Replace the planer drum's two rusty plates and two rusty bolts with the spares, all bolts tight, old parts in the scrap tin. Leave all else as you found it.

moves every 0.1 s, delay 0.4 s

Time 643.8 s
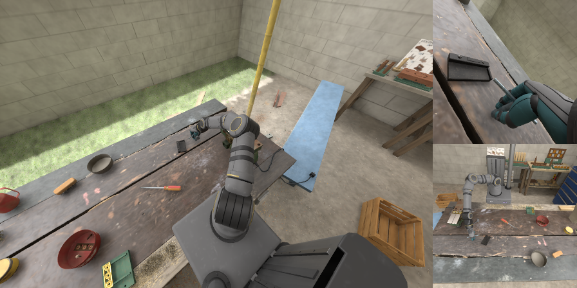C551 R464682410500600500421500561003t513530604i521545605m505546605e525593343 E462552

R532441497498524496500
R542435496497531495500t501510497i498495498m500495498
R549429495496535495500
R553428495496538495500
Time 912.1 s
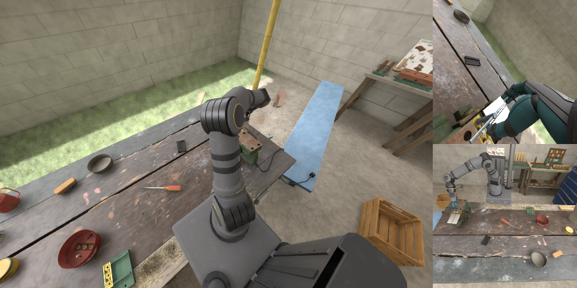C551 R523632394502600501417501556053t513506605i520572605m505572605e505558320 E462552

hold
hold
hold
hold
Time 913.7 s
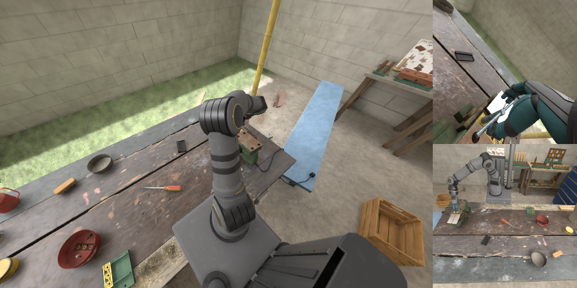C551 R523638393500600500441500581053t513506605i520572605m505572605e503556317 E462552

R500499503501557499500
R499497504502557499500
R499497504502558499500t504501500e413572508
R499497504501558498500m499498499e423583512
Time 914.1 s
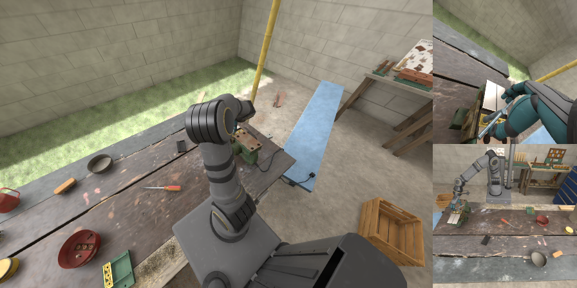C551 R523638393499600498497502600053t511507604i520572605m506573605e497552308 E462552

R499497503501556498500t506501500e442584516
R500498502501547498500
R500498501501537498500t507501500
R501498500500528499500t508501501m498497500
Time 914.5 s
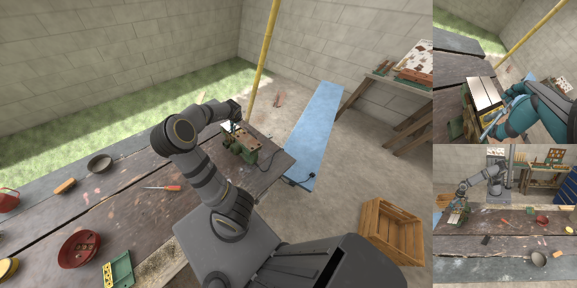C551 R523638394498600499553502585053t510506604i520572605m506573606e475563308 E462552

R500499500500497500500m497497500
Rt509501501
Rm497496499
Rt507501500
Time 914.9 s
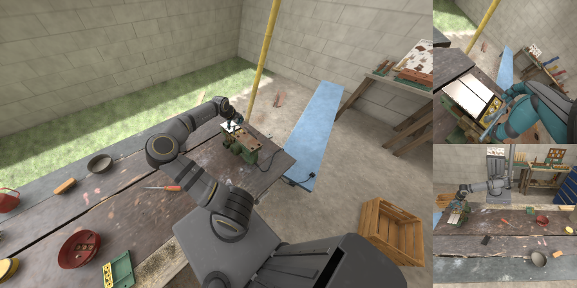C551 R523638395499600500586500551053t509506604i520572605m507573605e461585312 E462552

hold
R500499500500498500500t502501500i500498500m499496500
R500499500500481500500t499506500i500492500m500492500
R499499499500459500500t498511500i500488500m500488500e531445487
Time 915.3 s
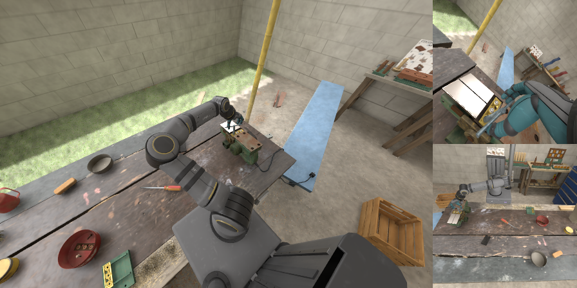C551 R523638395499600500583501556053t514506605i520572605m505572605e461584312 E462552

R500500498499441500500i500488500m501488500
R500502497500431500500t499510500i500495500m500495500
R501500497501427499500t500504500i500495500m500495500
R500496499503427499500t500504500e592454499
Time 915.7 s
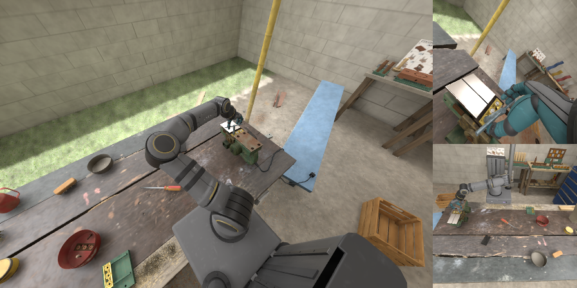C551 R523638395499600500577501564047t514508605i520568605m505568605e462582311 E462552

R499492501504443499500t500501499i500499500m500499500e561478502
R499492502t500507498i500497499m500497499
Rt500502500i500499500m500499500
Rt500505499i500497499m500497499
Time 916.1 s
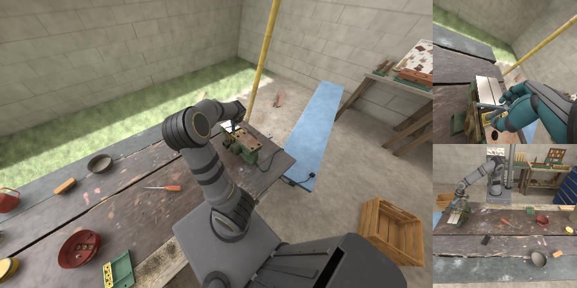C551 R523640393499600497518504598028t513518605i520559605m505559605e484558309 E462552

Rt501507498i499496499m500497499
Rt500499500i500501500m500501500
R500500500i500502501
Rm500502501
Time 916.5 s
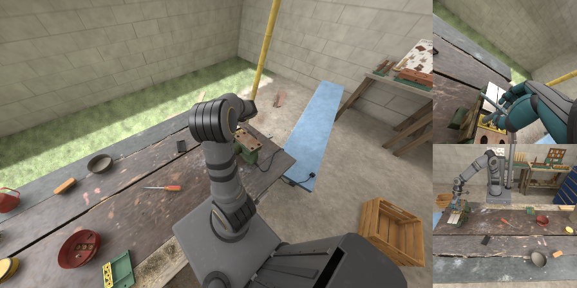C551 R523638394500600500480500598021t513523604i520556605m505556605e498552309 E462552

hold
hold
hold
R501504501498496499500
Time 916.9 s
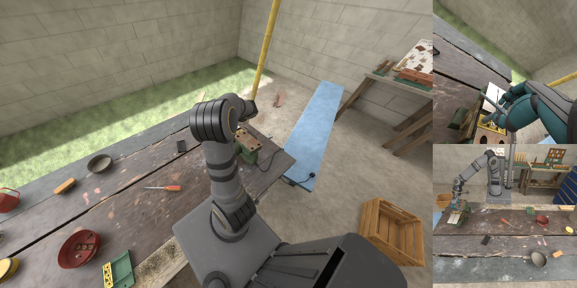C551 R523638394500600500479500598020t513523604i520556605m505556605e499552309 E462552

R501509501495493498500
R502516501494491497500
R502520501494491497500
R502524500495493498500
R502525499497496499500
R501519499
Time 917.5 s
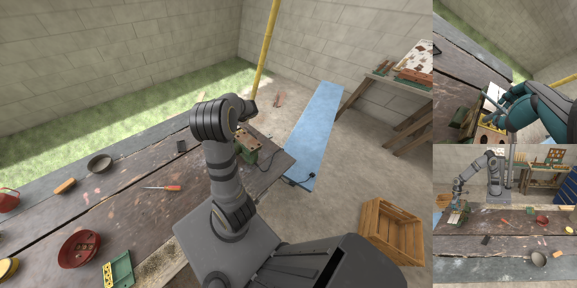C551 R523638394501600499476501597022t513522604i520557605m505557605e499553311 E462552

hold
R500505500
Rt500502500i500497500m500498500
Rt500504500i500495500m500495500
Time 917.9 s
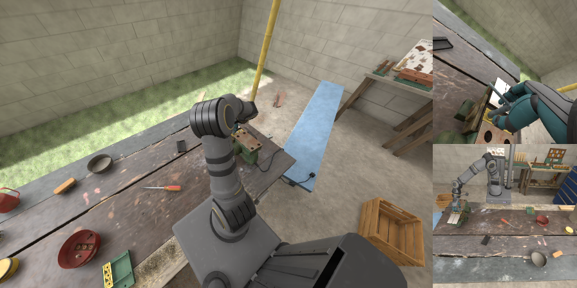C551 R524645394504600493468508595022t513522604i520557605m505557605e498556316 E462552

Ri500494500
Rt500504500i500494500m500495500
Rt500503500i500494500m500495500
Rt500503500i500494500m500495500
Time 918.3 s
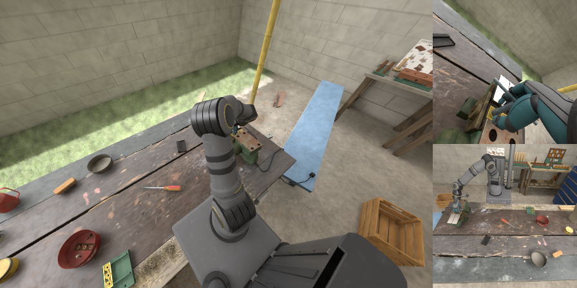C551 R524648393504600493468508594022t513522604i520556605m505556605e498557317 E462552

Rt500503500i500494500m500495500
Rt500503501m500495500
Rt500504500i500500499m500501500
Rt500503499i499497499m500498499
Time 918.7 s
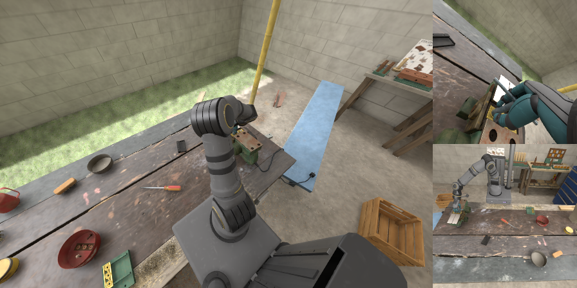C551 R524648394504600493468508594011t513526604i520549606m505551605e498557317 E462552

Rt501507497i499495498m500497498
R500500500t501508497i498494498m500495497
Rt501506498i499495498m500496498
Rt501507498m500494498
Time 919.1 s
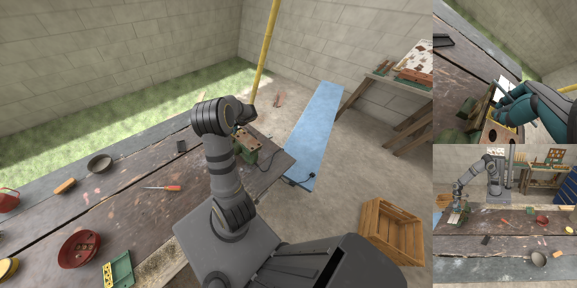C551 R524648394504600493468508594005t513528605i520545606m505547606e498557317 E462552

hold
Ri499496499
hold
hold
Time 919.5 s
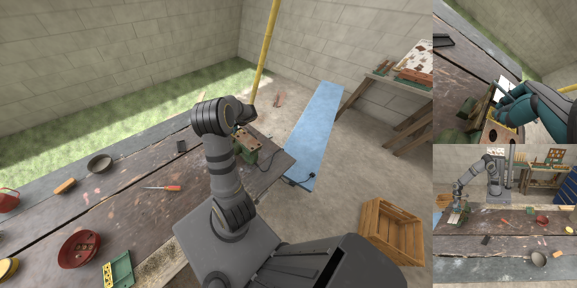C551 R524648393504600493468508594004t513529604i520544605m505548605e498557317 E462552

R493491502500502500500
R485482504501505500500
R467476509502511501500
R450478513503516501500e473495478
